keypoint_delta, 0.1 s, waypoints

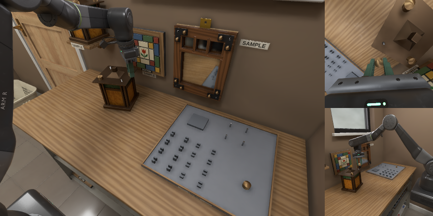R -154 379 681, 1 100 -1, -40 1 92, 24. Base. Camera 596, -2 66 75, 100 3 0

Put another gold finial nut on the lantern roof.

R434479564495500527502499476 B500500500
